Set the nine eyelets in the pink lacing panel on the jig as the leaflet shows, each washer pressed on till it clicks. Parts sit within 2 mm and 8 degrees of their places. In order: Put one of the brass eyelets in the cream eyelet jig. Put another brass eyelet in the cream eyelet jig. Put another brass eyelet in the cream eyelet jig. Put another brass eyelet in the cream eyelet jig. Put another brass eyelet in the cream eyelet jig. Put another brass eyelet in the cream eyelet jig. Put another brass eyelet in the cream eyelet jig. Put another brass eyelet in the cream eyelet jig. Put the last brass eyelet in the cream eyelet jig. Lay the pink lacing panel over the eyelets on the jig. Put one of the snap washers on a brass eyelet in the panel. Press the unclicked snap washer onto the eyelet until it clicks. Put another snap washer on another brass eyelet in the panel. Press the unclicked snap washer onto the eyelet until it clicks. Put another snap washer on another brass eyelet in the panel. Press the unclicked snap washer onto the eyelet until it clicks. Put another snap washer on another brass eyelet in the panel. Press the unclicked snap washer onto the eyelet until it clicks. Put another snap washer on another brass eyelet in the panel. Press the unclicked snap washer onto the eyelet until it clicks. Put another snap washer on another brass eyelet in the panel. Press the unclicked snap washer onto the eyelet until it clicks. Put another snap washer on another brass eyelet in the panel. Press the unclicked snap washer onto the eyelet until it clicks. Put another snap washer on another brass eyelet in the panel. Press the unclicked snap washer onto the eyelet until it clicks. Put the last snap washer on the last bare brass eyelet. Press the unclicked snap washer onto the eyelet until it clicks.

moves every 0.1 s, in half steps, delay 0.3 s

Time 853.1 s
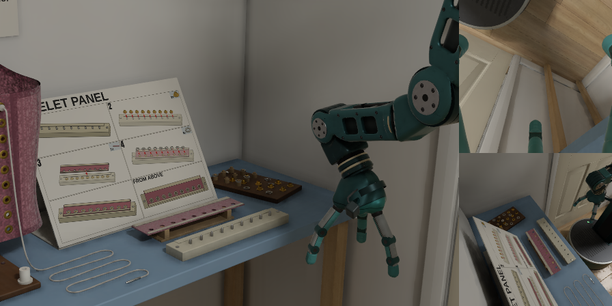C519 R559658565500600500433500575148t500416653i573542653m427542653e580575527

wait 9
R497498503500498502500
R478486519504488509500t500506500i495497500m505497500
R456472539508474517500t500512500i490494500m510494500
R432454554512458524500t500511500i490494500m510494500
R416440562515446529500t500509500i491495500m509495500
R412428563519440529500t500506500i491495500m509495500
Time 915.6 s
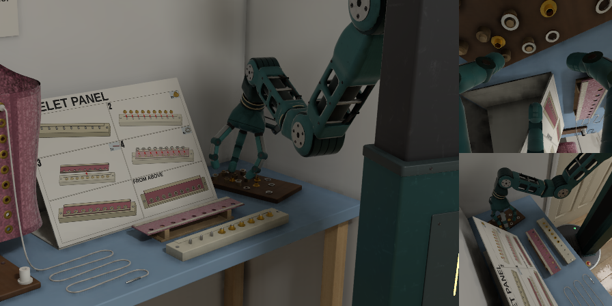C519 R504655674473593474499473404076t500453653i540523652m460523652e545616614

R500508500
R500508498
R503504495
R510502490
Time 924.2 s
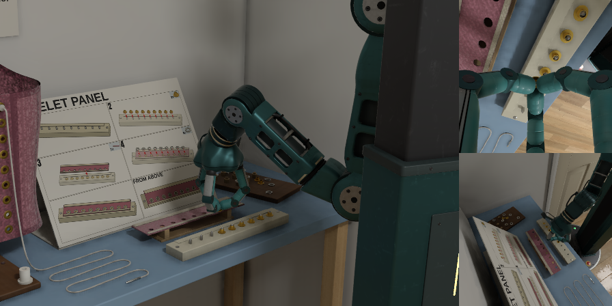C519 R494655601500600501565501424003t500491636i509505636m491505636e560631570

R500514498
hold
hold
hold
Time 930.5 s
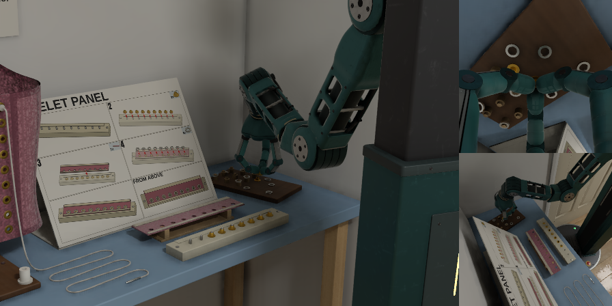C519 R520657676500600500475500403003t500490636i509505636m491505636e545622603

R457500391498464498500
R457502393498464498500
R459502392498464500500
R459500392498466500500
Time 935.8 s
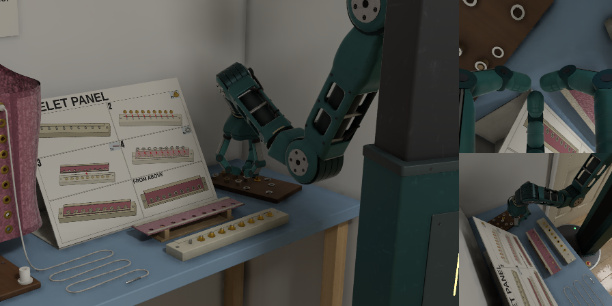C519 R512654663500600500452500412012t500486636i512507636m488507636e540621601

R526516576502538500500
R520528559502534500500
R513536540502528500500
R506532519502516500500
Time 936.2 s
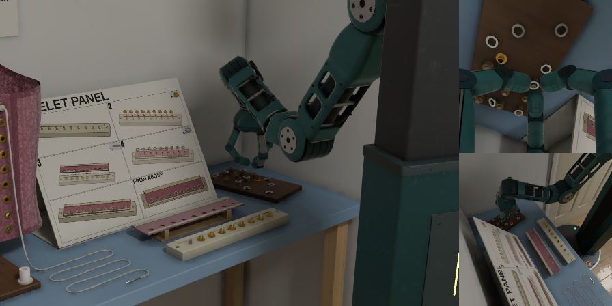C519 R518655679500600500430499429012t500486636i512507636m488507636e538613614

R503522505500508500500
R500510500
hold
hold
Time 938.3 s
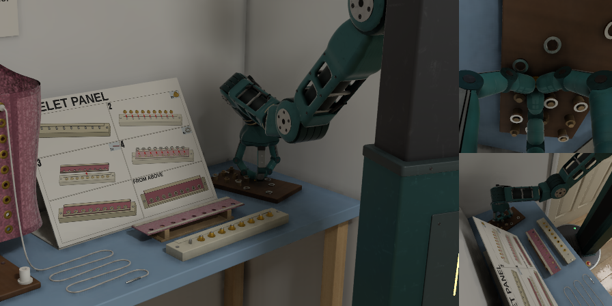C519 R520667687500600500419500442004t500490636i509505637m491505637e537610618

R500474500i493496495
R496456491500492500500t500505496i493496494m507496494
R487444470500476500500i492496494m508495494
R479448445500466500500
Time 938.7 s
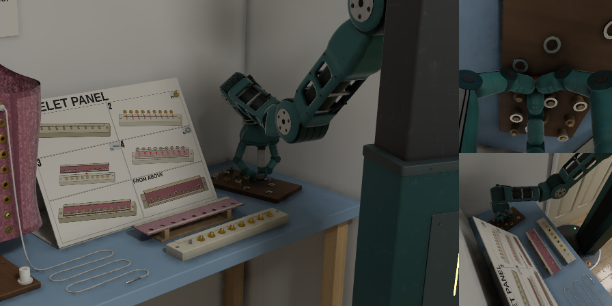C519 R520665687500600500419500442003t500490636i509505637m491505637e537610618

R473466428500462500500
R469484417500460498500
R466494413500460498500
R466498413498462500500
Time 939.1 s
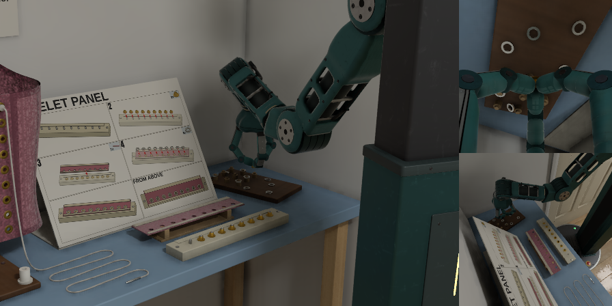C519 R516655677499600500432500427003t500490636i509505637m491505637e538616610

R468502415498462500500
R468502415498462500500
R468500413498462500500
R468500413498462500500
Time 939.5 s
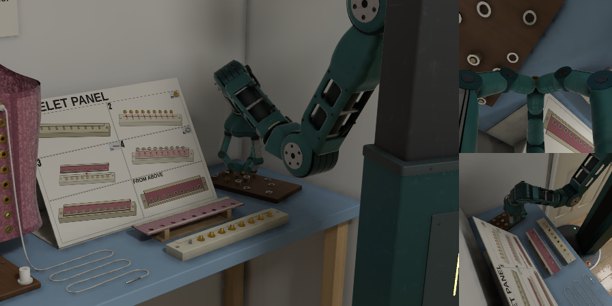C519 R509654659500600500455500411003t500490636i509505637m491505637e540623597

R466502413500462500500
R466500415500462500500
R466500415498462500500
R468500415498462500500
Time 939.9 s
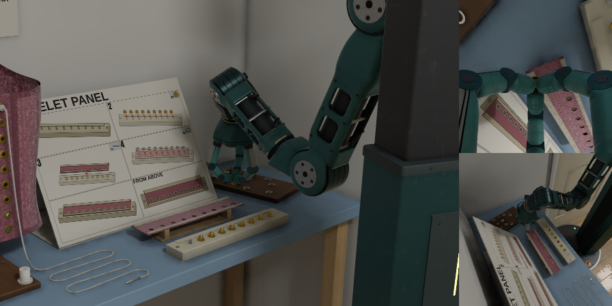C519 R503654641500600501481501402003t500490636i509505637m491505637e544627586

R468500415498462500500
R468500415498462500500
R466502415498462500500
R466500415498462500500
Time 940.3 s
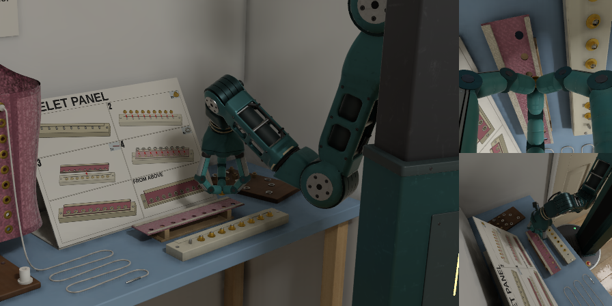C519 R496654624500600501509501400003t500490636i509505637m491505637e548629578

R466500415498462500500
R466502415498460500500
R468506415498460500500
R472514422498464500500
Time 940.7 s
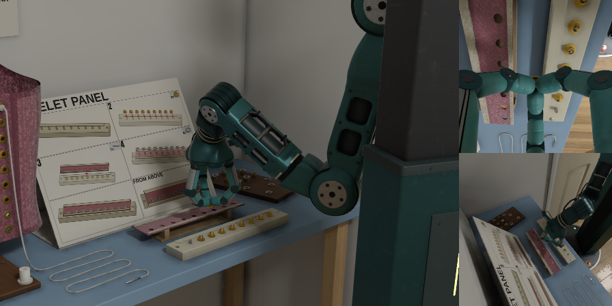C519 R489654606500600500535500406003t500490636i509505637m491505637e550629573

R478522437498470500500
R484526458498478500500
R492524481498488502500
R497516495
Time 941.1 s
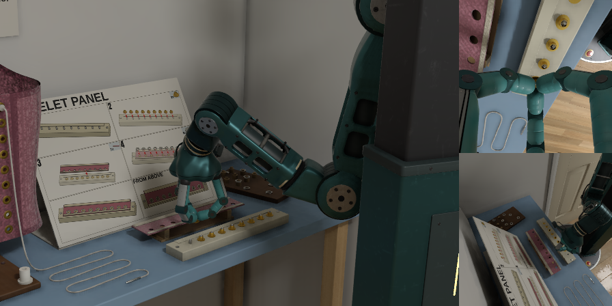C519 R483656590501600500558500419003t500490636i509505637m491505637e551630570

R500508500
hold
hold
hold
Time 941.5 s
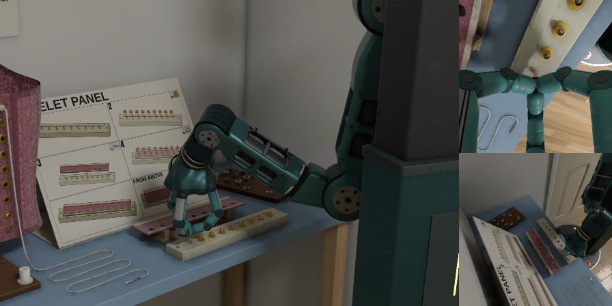C519 R482660587500600500563500422003t500490636i509505637m491505637e553630570

R500508502
R500518502
R500524502
R500520500t500504498i494496495m506496495
R500512500t500501499i498499498m502499498
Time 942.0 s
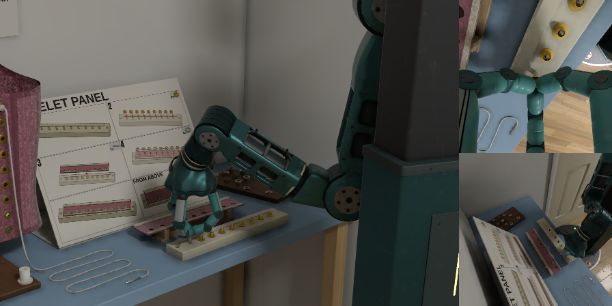C519 R482662588500600500562500422003t500490636i509505637m491505637e554630570

Rt500499500i501500500m499500500
Rt500498500i501501500m499501500
Rt500497500i502501500m498501500
Rt500497500i503502500m496502500
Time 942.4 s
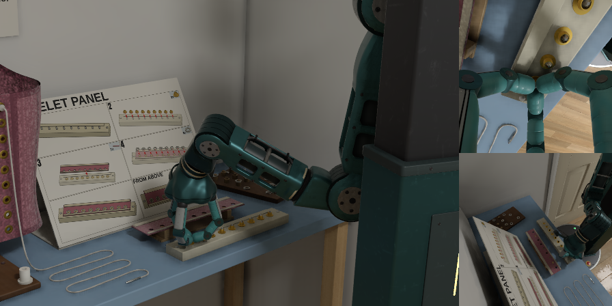C519 R482665588500600500562500422004t500490636i509505636m491505637e555630570

hold
Rt500498500m498501500
Rt500497500i502501500m498501500
R500496500t500492500i507504500m494504500
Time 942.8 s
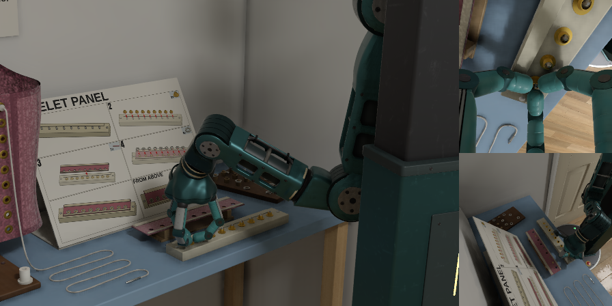C519 R482665588500600500562500422010t500487636i512507636m488507636e555630570

R500490500t500487500i511506500m489506500
R500482502500498500500t500484502i515508501m485508501
R501478504500496500500t500485506i516509508m484509508
R500474510500496500500t500485514i515508514m485508514
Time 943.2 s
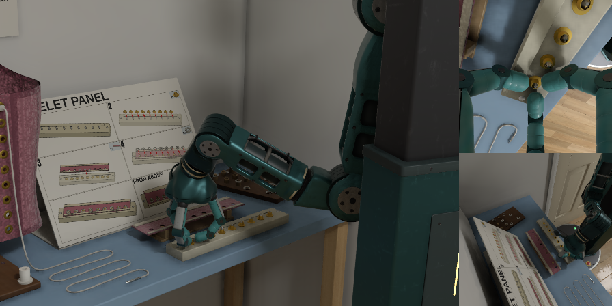C519 R482664588499600500562500422024t500479636i517510636m483510636e555630570

R500474518t500484514i512507512m488507512
R500478529500498500500t500485509i514508508m487508508
R500484537
R502490543
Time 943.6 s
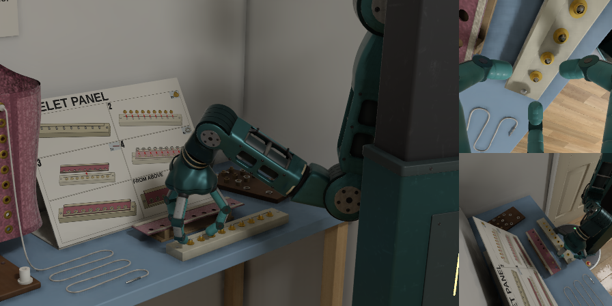C519 R482659590499600500564500423066t500459649i536521649m464521649e553630570

R502492545i502501501
R502496545t500498500
R500498545
R502500545
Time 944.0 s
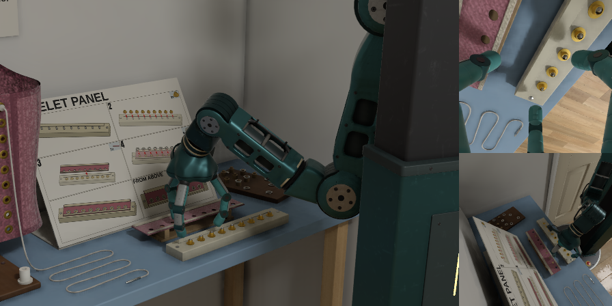C519 R483656598500600500565500424086t500449652i545526652m455526652e551630572

R502500545502498500500
R502500543
R501500539
R502500534500498500500
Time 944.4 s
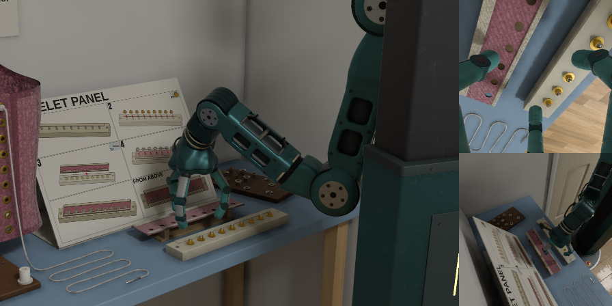C519 R483656607500600500565500424087t500448653i545526653m455526652e550629574

R501500531
R500502529
R501502522
R502502516
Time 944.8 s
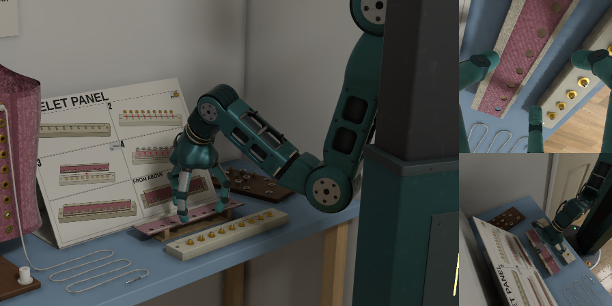C519 R483656615500600500566500425087t500448653i545526653m455526652e548629577

R501502512500498500500
R500506508
R500506502
R500506500
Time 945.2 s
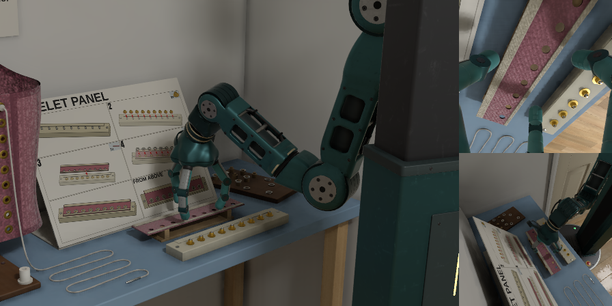C519 R483657619500600500566500425087t500448653i545526653m455526652e547629578

R500504498
R500504500
hold
hold
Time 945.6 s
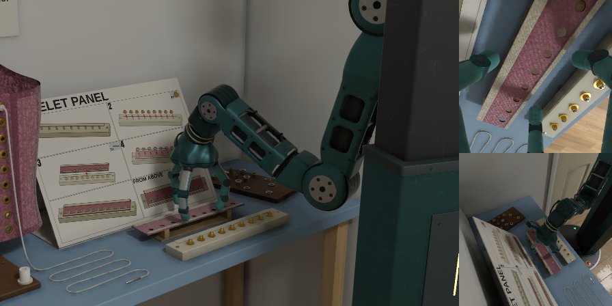C519 R483658619500600500567500426087t500448653i545526653m455526652e547629578

hold
R500510498
R500518498
R500522500
R500516500
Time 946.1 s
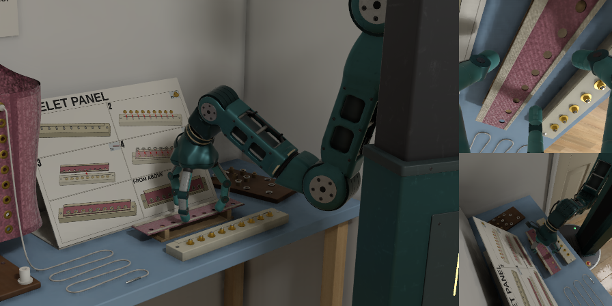C519 R483659619500600500567500426087t500448653i545526653m455526652e548629578

R500510500
hold
hold
Rt500503500i498499500m503499500
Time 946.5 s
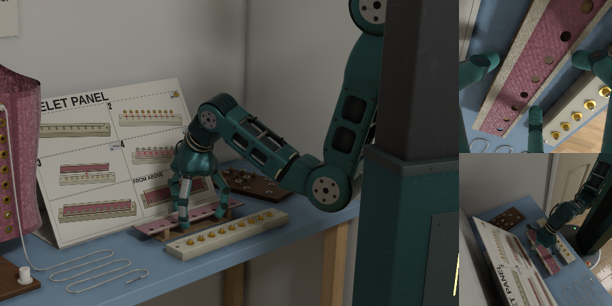C519 R483662619500600500567500426087t500448653i545526653m455526652e549629577

Rt500505500i496498500m504497500
Rt500505500i496498500
Rt500505500i496498500m504498500
Rt500504499i496497499m504498499
Rm504498500
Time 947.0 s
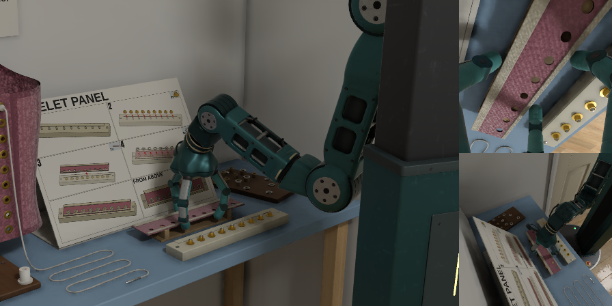C519 R483662619500600500567500426080t500452653i542524653m458524652e549629577

Rt500506499i492496499m507496499
Rt500509499i490494499m511494499
R500498500t500510499
R504484499t500513498i491495498m509494498
R509472496t500513498m507495498
R535474482i493495499m506496499
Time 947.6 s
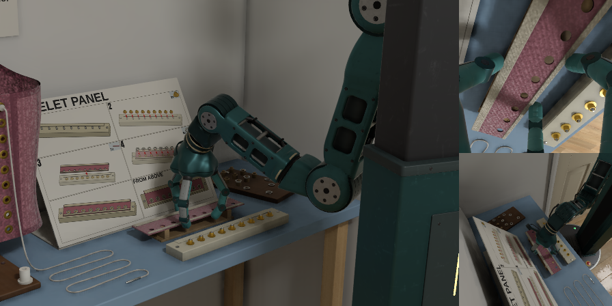C519 R483662619500600500567500426071t500453652i537521652m464521652e549629577

R561484470500498500500t500512498i494495499m505495499
R566494466i494495499m505495499
R553498473i494494499m505495499
R533500484i495494499m505494499
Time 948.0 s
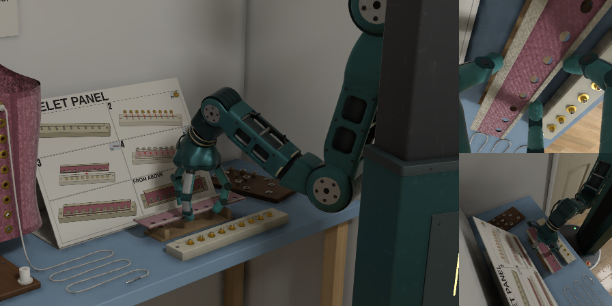C519 R488658616500600500567500426069t500453652i536521652m465520652e554630575

R519502492i495493499m504494499
R509502496i495493498m504494498
Ri495492498m504493498
Ri495492498m504493498
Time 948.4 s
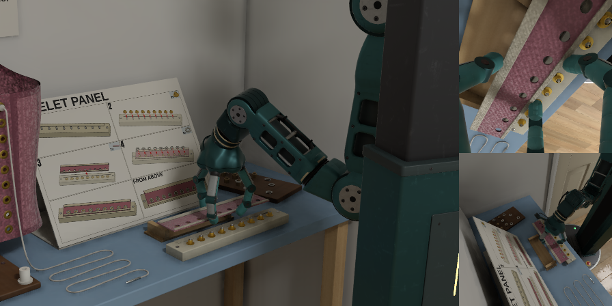C519 R497657612499600500567501426070t500453652i536521652m465520652e561631571

Ri496492499m503493499
R500500500i496492499m503493499
Ri497492499m503493499
R502500498i497492499m502493499
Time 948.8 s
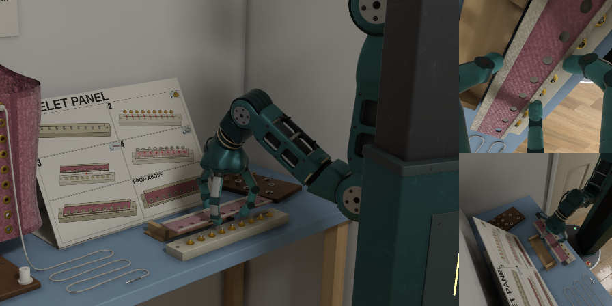C519 R498658611500600500567500426069t500453652i536521652m465520651e562631570

R508500492497498497500i497492499m502493499
R516500482497496495500i497492499m502493499
R521502477497498495500i497492499m502492499
R522506479495498495500i497492498m502492499
R513510487492498494500i497492498m502492499
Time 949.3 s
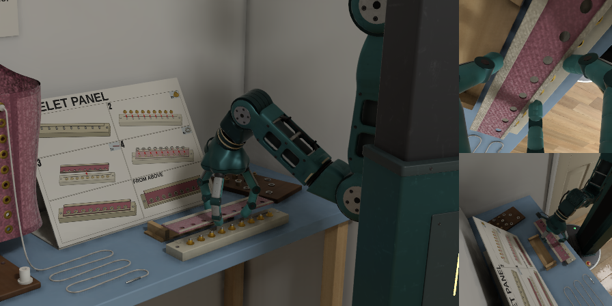C519 R500658609502600498568498427070t500453652i536521652m465520651e563631570

R505512495492500494500i497492499m502492499
R498512500i497492499m502492499
R498512500i497492499m502492499
R500510500i497492499m502492499
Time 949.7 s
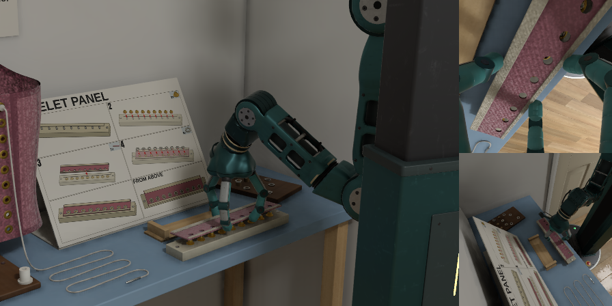C519 R503659606506600494569492428070t500453652i536521652m465520651e564631569

R502508500t500509499i497494500m502495500
Rt500503500i499498500m501498500
R500502500t500499500i500500501m500500501
Rt500499500i501501501m499501501
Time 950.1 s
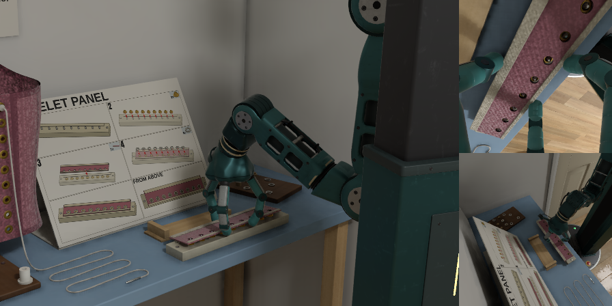C519 R503662606506600494569491428070t500453652i537521652m465520652e564631569

Rt500499499i502501500m498501500
Rt500498500i502501500m497501500
Rt500497500i503502500m497502500
Rt500498500
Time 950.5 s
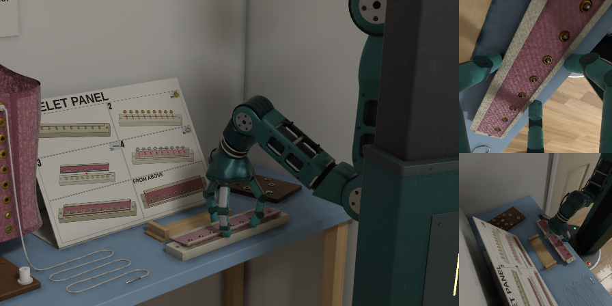C519 R503662606506600494569491428073t500450652i538522653m464521652e564631569

Rt500501500
hold
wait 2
R500492500
R500482500
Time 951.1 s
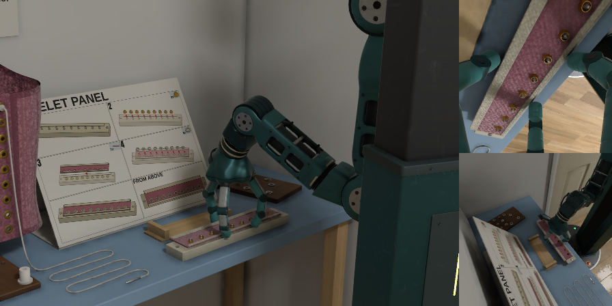C519 R503662606506600494569491428078t500449652i541523653m461522652e564631569

R500470500i501501500m498501500
R501464504t500503500i497498499m502499497
R503470522500506500500t500509497i492496492m507496490
R504482542502514500500t500512492i490494487m511493485
R508492564502522500500t500512489i490494485m510494487
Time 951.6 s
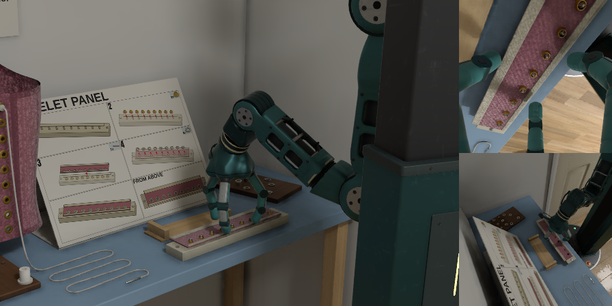C519 R503658606506600494569491428079t500450652i541524653m461523652e562631570

R510496580502526502500t500512487i491495491m509495493
R512498590502530502500t500511492i491495496m509495498
R512500590502530502500i491495499m510494500
R512500590504530501500t500504499m505497500
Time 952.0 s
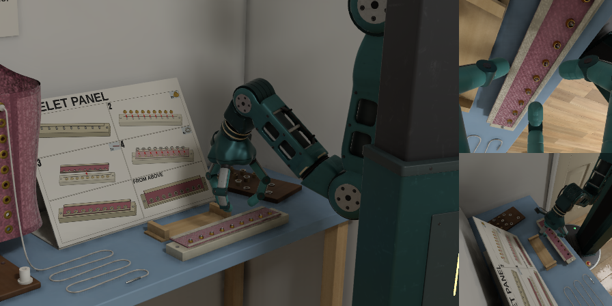C519 R504654616505600494560492420051t500464643i529517639m473516638e557630574

R512500590504530501500t500503499i495497500m505497500
R512498590504530501500t500505499i496498499
R514498589504530499500t500506500i497498500
R512500590504528499500t500505500
